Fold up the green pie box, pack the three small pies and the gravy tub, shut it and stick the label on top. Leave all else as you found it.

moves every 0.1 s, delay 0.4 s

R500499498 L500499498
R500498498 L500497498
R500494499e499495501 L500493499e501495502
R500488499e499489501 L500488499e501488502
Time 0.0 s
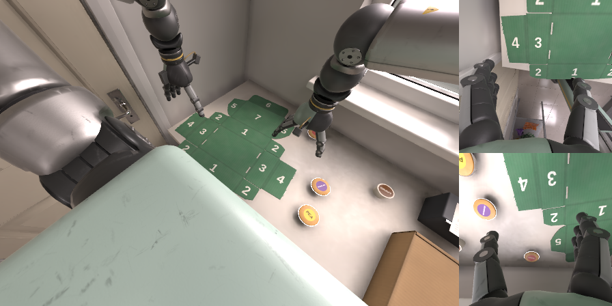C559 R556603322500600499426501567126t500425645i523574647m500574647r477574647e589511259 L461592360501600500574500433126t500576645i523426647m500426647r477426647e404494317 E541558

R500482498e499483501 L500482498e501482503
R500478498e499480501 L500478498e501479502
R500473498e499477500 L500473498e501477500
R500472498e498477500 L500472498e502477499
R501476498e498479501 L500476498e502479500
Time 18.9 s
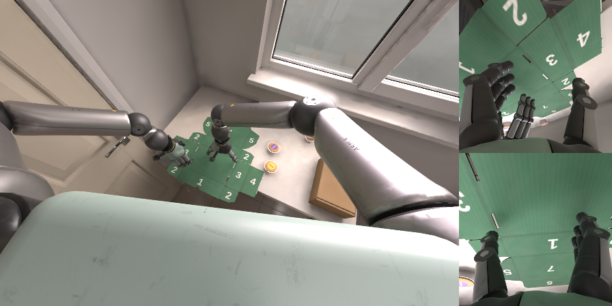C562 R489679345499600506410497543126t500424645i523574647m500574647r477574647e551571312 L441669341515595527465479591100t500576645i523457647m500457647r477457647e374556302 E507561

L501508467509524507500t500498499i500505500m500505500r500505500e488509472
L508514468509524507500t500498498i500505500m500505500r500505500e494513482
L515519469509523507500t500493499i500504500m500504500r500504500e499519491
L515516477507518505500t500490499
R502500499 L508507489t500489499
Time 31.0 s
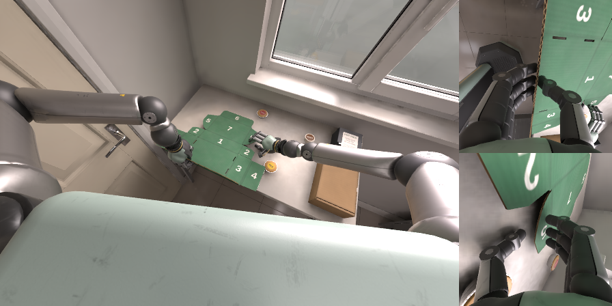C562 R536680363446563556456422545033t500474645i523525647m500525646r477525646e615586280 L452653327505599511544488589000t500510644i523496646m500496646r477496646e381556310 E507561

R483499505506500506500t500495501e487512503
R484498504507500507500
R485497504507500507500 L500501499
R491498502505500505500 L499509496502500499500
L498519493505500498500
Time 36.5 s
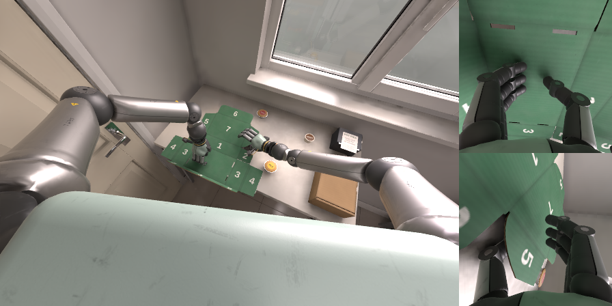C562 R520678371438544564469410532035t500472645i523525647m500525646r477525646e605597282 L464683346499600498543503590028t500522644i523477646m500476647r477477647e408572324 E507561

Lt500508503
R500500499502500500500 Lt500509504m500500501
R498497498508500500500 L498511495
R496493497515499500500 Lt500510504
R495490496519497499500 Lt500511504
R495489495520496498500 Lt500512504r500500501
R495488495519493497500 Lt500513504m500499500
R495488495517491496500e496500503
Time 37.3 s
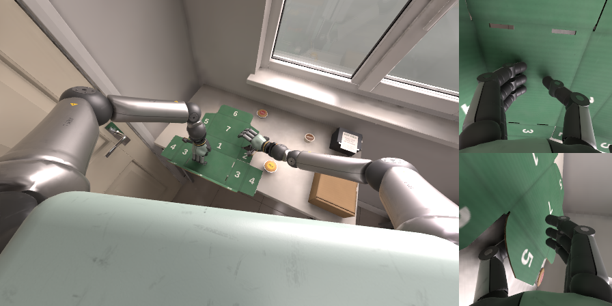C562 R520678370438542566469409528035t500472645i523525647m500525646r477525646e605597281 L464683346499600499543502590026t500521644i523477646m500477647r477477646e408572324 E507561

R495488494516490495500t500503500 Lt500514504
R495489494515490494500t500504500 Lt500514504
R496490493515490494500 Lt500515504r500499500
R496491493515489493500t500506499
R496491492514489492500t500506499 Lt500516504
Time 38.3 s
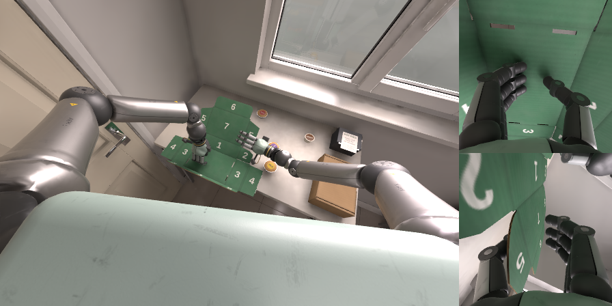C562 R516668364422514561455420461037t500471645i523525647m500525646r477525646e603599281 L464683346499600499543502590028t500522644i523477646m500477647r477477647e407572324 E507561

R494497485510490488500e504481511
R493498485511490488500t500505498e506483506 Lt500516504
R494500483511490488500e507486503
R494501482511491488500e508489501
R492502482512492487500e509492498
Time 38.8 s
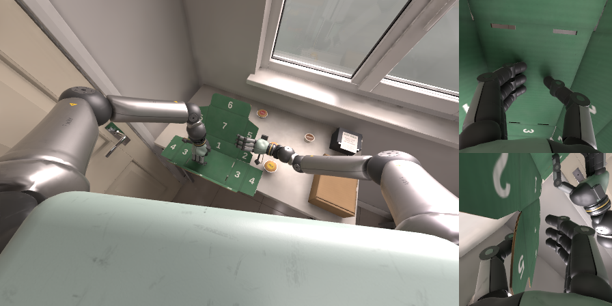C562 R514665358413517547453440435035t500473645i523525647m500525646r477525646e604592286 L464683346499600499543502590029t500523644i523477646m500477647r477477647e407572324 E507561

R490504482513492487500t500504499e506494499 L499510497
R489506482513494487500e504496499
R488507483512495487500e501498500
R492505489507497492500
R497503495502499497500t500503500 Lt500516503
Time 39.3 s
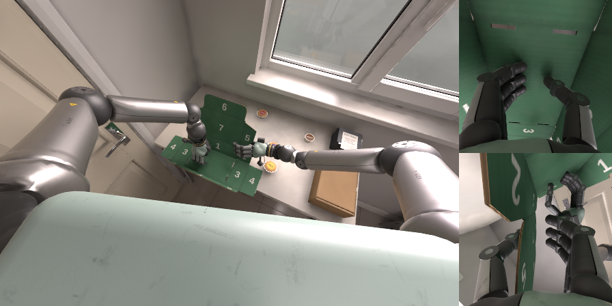C562 R510664350411528537455467417034t500474644i523525647m500525646r477525646e609585287 L464683346499600499543502590029t500523644i523477646m500477647r477477647e407572324 E507561

hold
R499502499t500502500
L499510497
Rt500502500i500498500m500499500r500499500
Rt500501500i500495500m500496500r500495500
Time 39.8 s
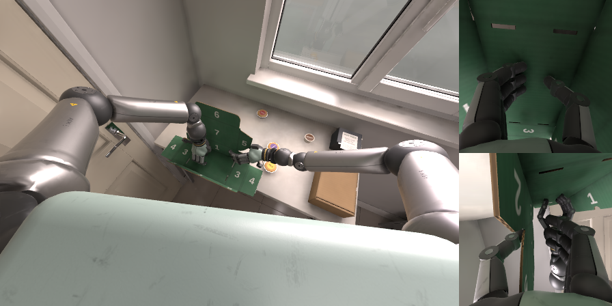C562 R506667344414537536458490410034t500474644i523525647m500525646r477525646e610584287 L464683346499600498543502590029t500523644i523477646m500477647r477477647e408572324 E507561

Rt500501500 Lt500515504
Rt500501500i500495500m500496500r500495500
Rt500501500i500495500m500496500r500495500 Lt500514504
Rt500501500i500495500m500496500r500495500
Ri500495500m500496500r500495500
Ri500495500m500496500r500495500
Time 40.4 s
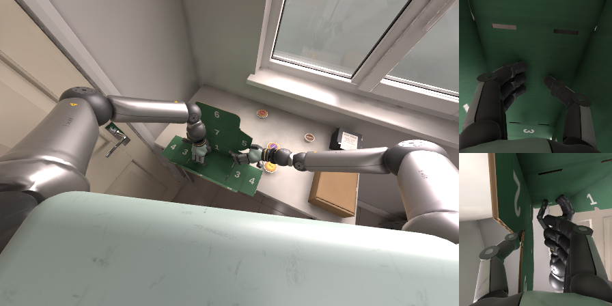C562 R506667343414537536458490410032t500473645i523521647m500522646r477522646e610584287 L464683346499600498543502590029t500524644i523477646m500477647r477477647e408572324 E507561

Ri500495500m500496500r500495500 Lt500514504
Ri500495500m500496500r500495500
Ri500495500m500496500r500495500
Ri500495500m500496500r500495500
Ri500495500m500496500r500495500 Lt500513504
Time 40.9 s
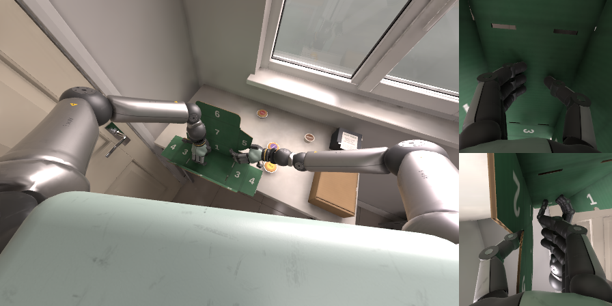C562 R506667343414537536458490410028t500472645i523515647m500517646r477515646e610584287 L464683346499600498543502590029t500524644i523477646m500477647r477477647e407572324 E507561

Ri500495500m500496500r500495500
Rm500496501
Rm500496501
Rm500495500
Rt500506499i500498499m500499499r500498499
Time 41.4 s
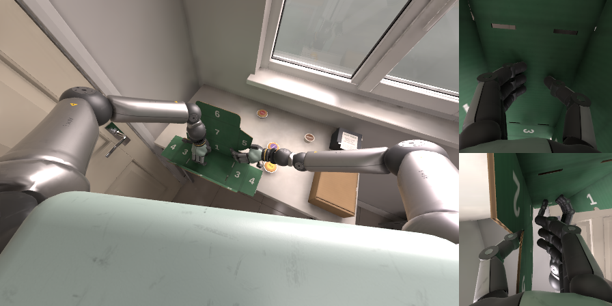C562 R506667343414537536458489410022t500472645i523508647m500511646r477508647e610584287 L464683346499600498543502590029t500524644i523477646m500477647r477477647e407572324 E507561

Rt500515495i500493497m500495497r500494497
Rt500526490i500488494m500491494r500488494
Rt500531486i500486492m500487493r500486493
Rt500524488i500490494r500490495
Rt500523489i500487494m500492497r500487494
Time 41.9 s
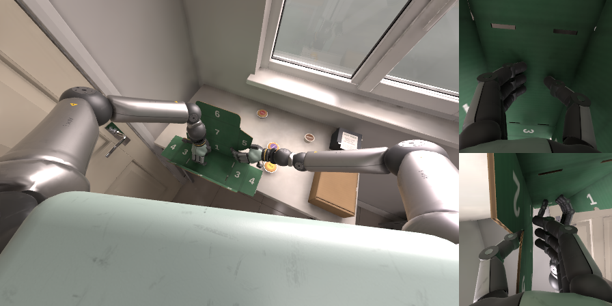C562 R506667343414537536458489410016t500472645i523504647m500506647r477504646e610584287 L464683346499600498543502590029t500523644i523477646m500477647r477477647e408572324 E507561

hold
hold
hold
Rt500524488 Lt500513504
L499511497
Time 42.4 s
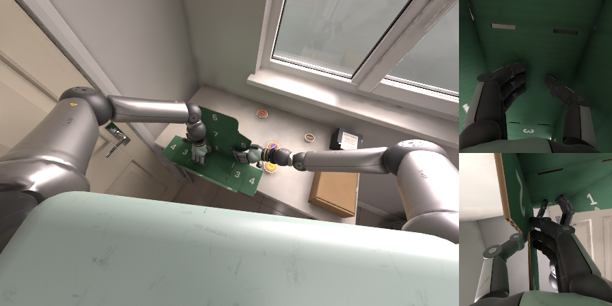C562 R506667343414537536458489410000t500483642i523498644m500499642r477498644e610584287 L464683346499600498543502590029t500523644i523477646m500477647r477477647e408572324 E507561

R500504499
R500506499
R500508499
R500509499
L498511497497501501500
R500509498
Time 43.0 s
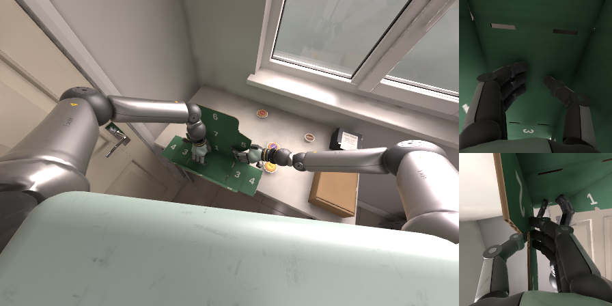C562 R506667344414536536458489410000t500483643i523497644m500498643r477497644e610584287 L464683346499600499543502590028t500523644i523477646m500477647r477477647e408572324 E507561

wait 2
R500508498 L499509497
R500506498 L499505497
R500504498 L499504497
R500503498 L499503498t500512504
R505502495 L505502495
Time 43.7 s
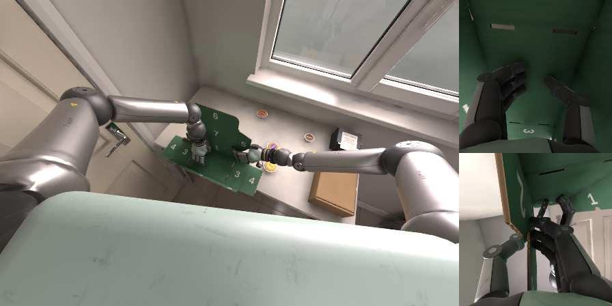C561 R506667344414536536458490410000t500483643i523497644m500498643r477497644e609585288 L464683347499600498544502590029t500523644i523477646m500477647r477477647e408572325 E507561

R514502488499502500500 L514502491499501501500
R522502484 L522502487499502501500t500509502
R526502483500502500500 L526502485499503500500t500506501
R527502485m500492496r500490495 L526501485t500503500
R526501486 L525501485t500500499
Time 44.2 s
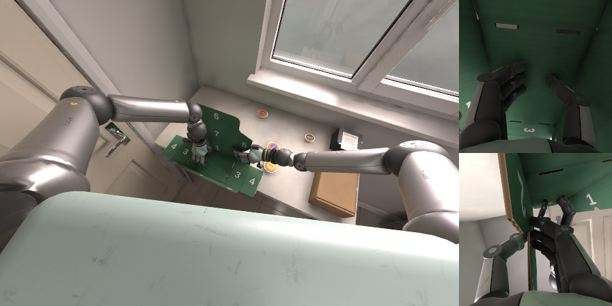C562 R507667342414537536458489410000t500483643i523498645m500498643r477497644e611584286 L465682344498600497544503590033t500527647i523477646m500477647r477477647e408571324 E507561

R526501487i500485491r500491495 L524501486t500498499
R526502488 L524501487t500496499
R526501488501501499500 L524501487t500495499
R526501487i500482490r500492495 L524501487499501501500t500495499
R521501490 L518501489t500495499
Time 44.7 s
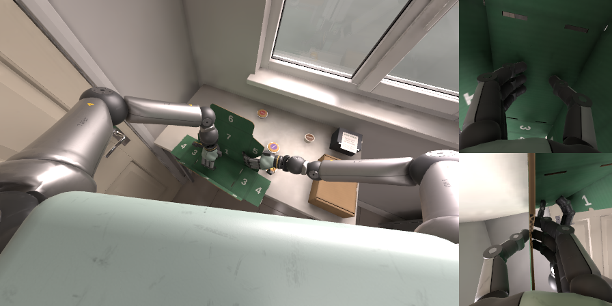C562 R519667334415537538455488411000t500483643i523500646m500498643r477496644e619581278 L478682337498600497546504589038t500532647i523477646m500477647r477477647e416574326 E507561

R511501495 L509501494t500495499
hold
Rr500493496 Lt500496499
hold
R500502500
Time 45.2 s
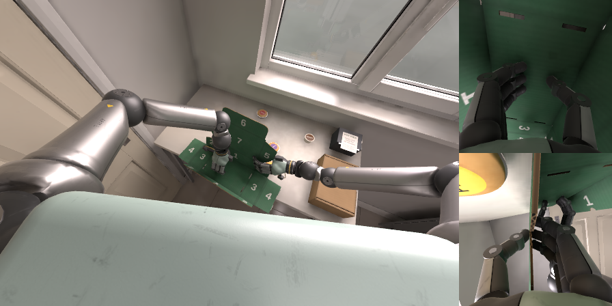C562 R531667328415537538455488412000t500483643i523501646m500498643r477495643e625578270 L489683332497600496547505588033t500527646i523477646m500477647r477477647e426577327 E507561

R500505500
R500506500
R499507499
R498507497
R497507495i500480489r500494497
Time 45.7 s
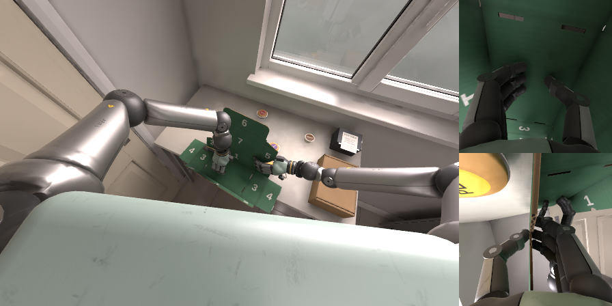C562 R531667328415537539455488412000t500483643i523501646m500498643r477495643e626578269 L489683332497600496547505588029t500524645i523477646m500477647r477477647e427577327 E507561

R496508494 Lt500501500
Ri500485492r500491495
hold
hold
L493480504500503499500t500504500i500497500m500498500r500498500
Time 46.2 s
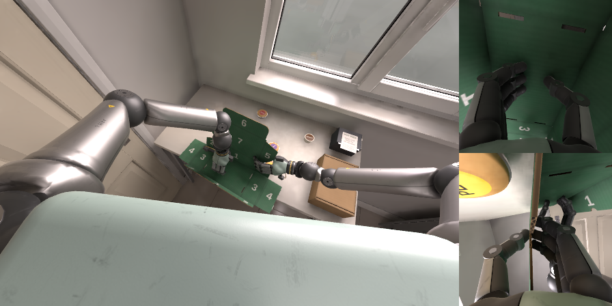C562 R531667329415536539454489412000t500483643i523501645m500498643r477495644e626579270 L489683332497600496547505588029t500523644i523477646m500477647r477477647e427577327 E507561

L485461508500505498500t500505501
L476455514498505493500t500503500i500498500r500498500
L467460518495504489500
L459471524491502483500
L455481529488501478500
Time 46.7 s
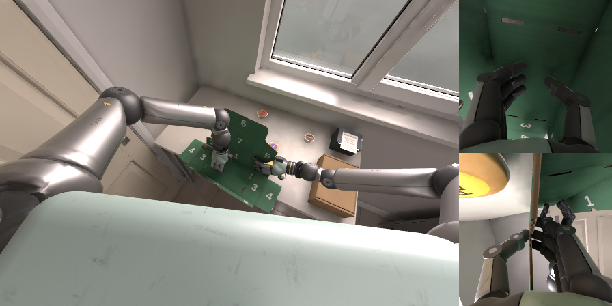C562 R530667328415536539454490412000t500483643i523501645m500498643r477495644e625579269 L487677333498600496549504587031t500525645i523476646m500476647r477476647e425575328 E507561

L455491535487500476500
L461496539487499476500
L472502537488499480500e510500506
L481506534490500484500e529498516
L486507532492500486500e542502522
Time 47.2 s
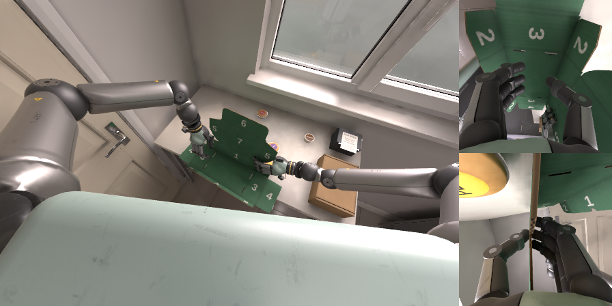C562 R531667329416536539454490412000t500483643i523501645m500498643r477495644e626579270 L469661346525595482554502584034t500527645i523475646m500475647r477475647e398564321 E507561

L491509527492499487500e550509520
L496510522493497487500
L499512519494496487500
L505512513493497487500e546545497
L522515497492497486500
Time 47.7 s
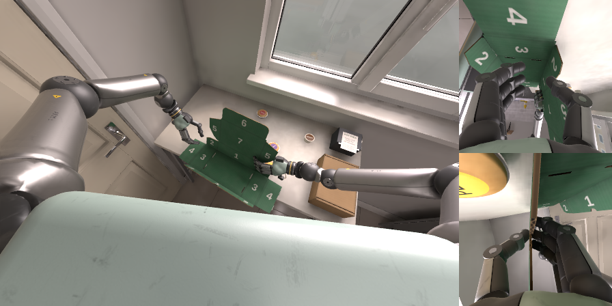C562 R531667328416536539454490412000t500483643i523501645m500498643r477495643e626579269 L457663365554576465554500584035t500527645i523475646m500475647r477475647e404565324 E507561

L533518483492496487500
L533514480495496491500
L529505482498497496500
L526500482
L522499481500499499500e489496500
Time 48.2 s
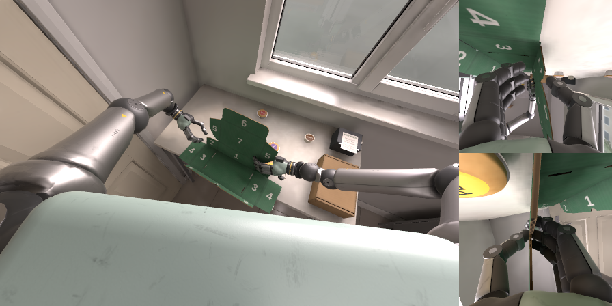C562 R531667328416536539454490412000t500483643i523501645m500498643r477495643e626579269 L463670369572556458551500586035t500527645i523475646m500475647r477475647e427582325 E507561

L511499483500498500500
L500499484500498500500
L494499485500497500500
L493499488
L496498493500499500500
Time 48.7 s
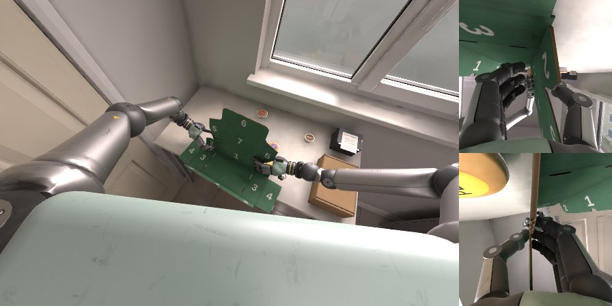C562 R531668328415536539454490412000t500483643i523501645m500498643r477495643e626579269 L478672360577550459547500588035t500527645i523475646m500475647r477475647e424585324 E507561

Lt500499501
R501508496
R501509496
Lt500499500
hold
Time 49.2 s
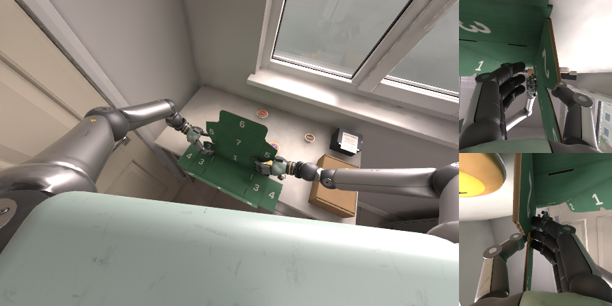C562 R531668328415536539455490411000t500483643i523500645m500498643r477495644e626579270 L476672355578550462544500590035t500528645i523475646m500475647r477475647e413585320 E507561

L496500500501500501500
L486502503502499505500
L477504507504499510500
L475504508508500515500t500499499
L477503507510502520500
L482501502511503522500
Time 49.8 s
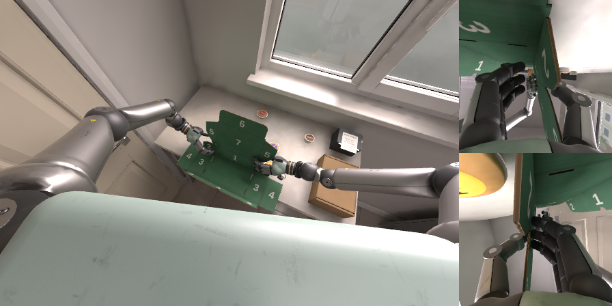C562 R530668328415536539455490411000t500483643i523501645m500498643r477495644e626579270 L476672355578550462544500590035t500527646i523475646m500475647r477475647e412585320 E507561

L486499495511503520500
L488497483510502513500
L492495474509501507500
L499494469509500504500
L507495469510499503500
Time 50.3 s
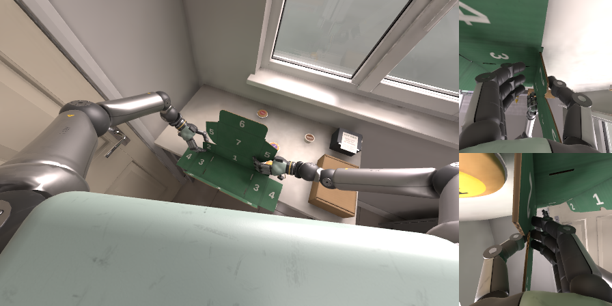C562 R531668328415536539455490411000t500483643i523501645m500498643r477495644e626579270 L464675359559575471545499589035t500527645i523475646m500475647r477475647e402577319 E507561

L514497471512499502500
L520498475513499501500
L525500479514499500500
R503509497 L529501485515499499500
L534502490515500500500
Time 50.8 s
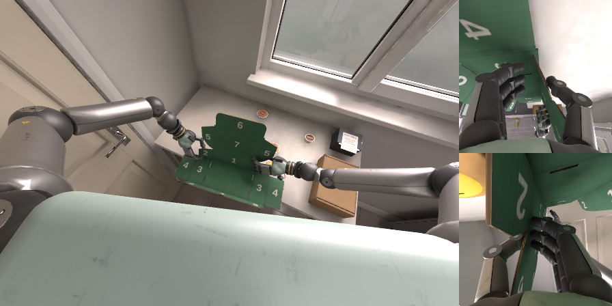C562 R530668328415537539455489411000t500482643i523500645m500497643r477495644e626579270 L462674347546588486546490588035t500527645i523475646m500475647r477475647e385574309 E507561

R499509497 L537504496514500501500
L539504502510501501500
R496505498 L535504505506501501500t500497500
R493504498 L525501501
R489504499 L518500495501504502500t500497500
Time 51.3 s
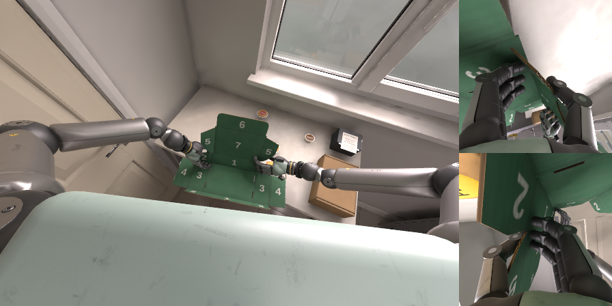C562 R532668328416537539455489412000t500481644i523502645m500497642r477493643e627579270 L472675339546588511542468585035t500528645i523474646m500475647r477475647e379577302 E507561

hold
Lt500497500
R488505500 Li500502500
hold
Lt500496499
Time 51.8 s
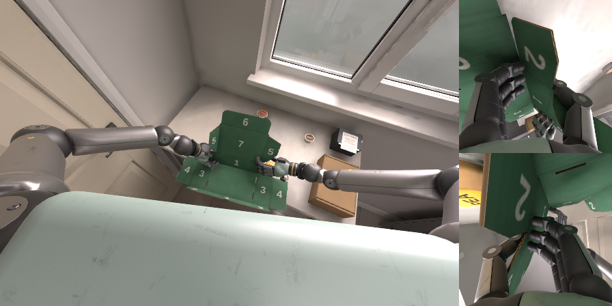C562 R534669327416538539454488412000t500480644i523503645m500497642r477489640e627578268 L480676342547586522538458582036t500528645i523474646m500475647r477475647e382582302 E507561

hold
L514500493
L509500494
L504499496i500503500
L500499498
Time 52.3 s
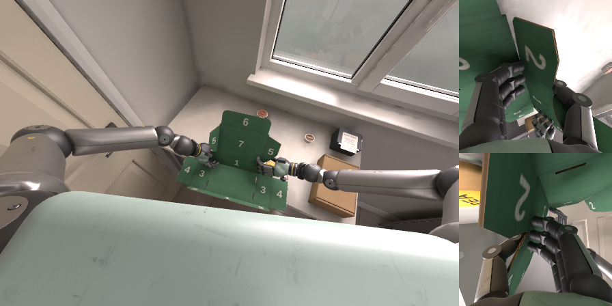C562 R534669327416538539454488412000t500480644i523503645m500497642r477489640e627579268 L480676342547585522538458582036t500528645i523474647m500475647r477475647e382582303 E507561

L497499500
L495499503
L495499506
R495506499 L500499512
L505499516i500503500
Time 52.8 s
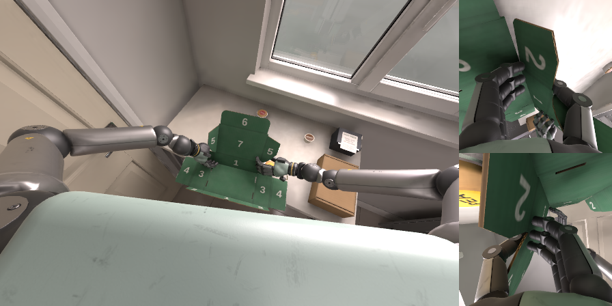C562 R533669328416537539454488412000t500480644i523503645m500497642r477490640e626579269 L478676342547586521539458582035t500527645i523474647m500475647r477475647e380581302 E507561

R498507498 L507499518
R498507497i500481491r500498499 L507499518i500503499
L507498516
R497508496 L507498514
L507499513
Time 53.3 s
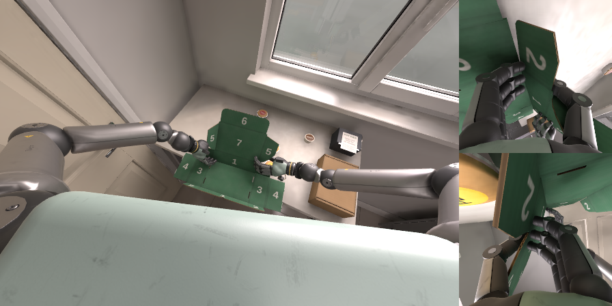C562 R531669328415537539454488412000t500481643i523504646m500497643r477489640e626580270 L477676347547586520541458581035t500527645i523474647m500475647r477475647e382581304 E507561

L506499511
L504498506t500498500
L502498503
Lt500499500i500501500
hold
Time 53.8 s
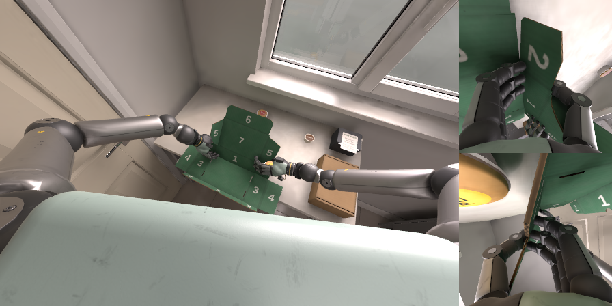C562 R531669328416536540454489412000t500481643i523505647m500497642r477489640e625580269 L480676355546586520542459581034t500526645i523475646m500475647r477475647e387581308 E507561

hold
R496505496 L496497503493504494500t500501500i500499500m500498500r500498500
R496503496 L491496505487508488500t500506500i500495500m500495500r500495500
R496502496e500503498 L487496507485509486500t500511500i500490500m500491500r500492500
Re499503499 L486497507484509486500t500516500i500488500m500489500r500489500
Rr500496497 L480496510484508488500t500518499i500488500m500488500r500488500
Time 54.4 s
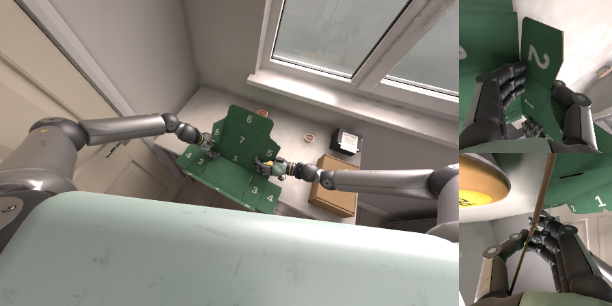C562 R531669328416536540454488412000t500481643i523505647m500497642r477489640e625580269 L481676356546586520542459581033t500526645i523475646m500475647r477475647e388582309 E507561

L473495513485506491500t500513500i500488500m500488500r500488500
L464493516488503497500t500511500i500488500m500488500r500488500
L460489514491501503500t500510500i500488500m500488500r500488500
L459482506497499509500t500511500i500488500m500488500r500488500
L462477497501496514500t500511500i500488500m500489500r500488500
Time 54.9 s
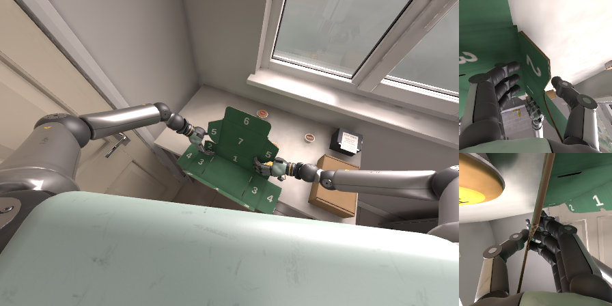C562 R531669328416537539454489412000t500482643i523505647m500498643r477491641e626580268 L475675359566574490546471584058t500540645i523464647m500464647r477464647e392581311 E507561

Rt500524488i500481491r500494497 L472477487501492516500t500512500i500488500m500489500r500489500
L485480480500487516500t500512500i500489500m500489500r500489500
L498485477498484515500t500511500i500489499m500488499r500489499
L507490477496482513500t500510501i500490500m500489500r500489500
L512493477496481511500t500508501i500492500m500491500r500491500
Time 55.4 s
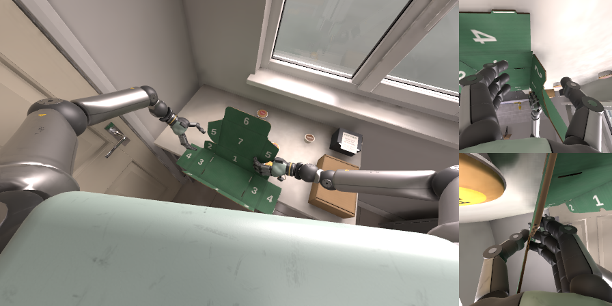C562 R530669327415536539454488412000t500482643i523505647m500498643r477491641e626580268 L454667364560578482547484587092t500555645i523446647m500446647r477446647e390572314 E507561

L513495476496480511500t500505500i500494500m500495500
L515495476495480511500t500505499r500498500e502498503
Rm500491495r500493496 L516495478495480510500e507499508
L517497479496480509500e511503510
L519499479496479509500e514505512
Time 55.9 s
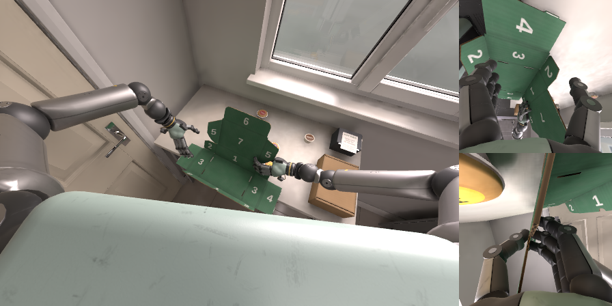C562 R531669328415536539454489412000t500482643i523504647m500498643r477491641e626580268 L453660354542591493521497598125t500571646i523429647m500428647r477428647e378567306 E507561

L521500481496479508500e519505516
L523502483496479508500
L526504484497478507500
L528506486498478506500
L530507487498478505500e536505522
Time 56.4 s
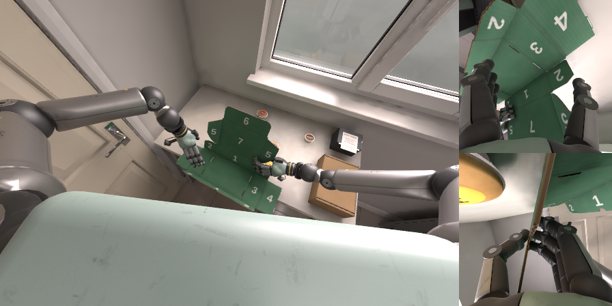C562 R531669328415537539454489412000t500482643i523504648m500498643r477491641e626580268 L461659342525597499483506598126t500576645i523426646m500426647r477426647e382567309 E507561

L531509489498477505500e540501523
L532509490498477504500e543498522
L532511490498477504500e546495521
L531514491499478504500e547499517
L529518492499480504500e544508511
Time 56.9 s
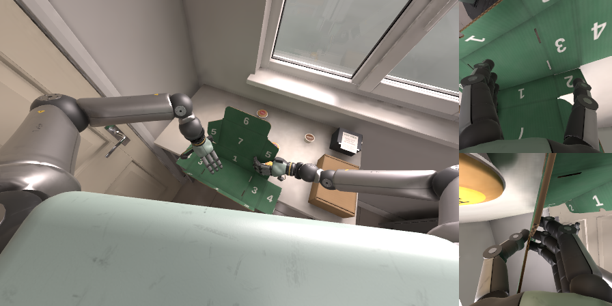C562 R531669328415536539454489412000t500482643i523504648m500498643r477491641e626580268 L475662333513599502445506583126t500576645i523426646m500426647r477426647e397571319 E507561

Rr500492495 L519526493499486503500e531516503
L507531496500494501500
L501522498
hold
hold
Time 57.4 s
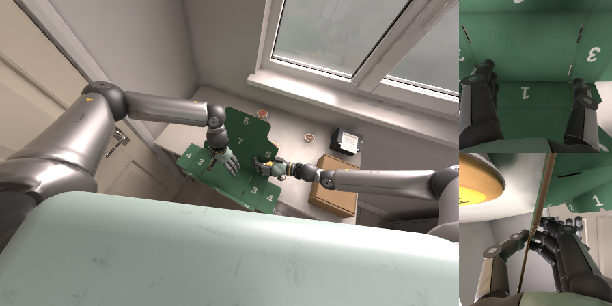C562 R530669328415536539454489412000t500482643i523504648m500498643r477491641e626580268 L492669329504600503416502554126t500576645i523426646m500426647r477426647e421572328 E507561

hold
hold
hold
L498500500500499500500
hold
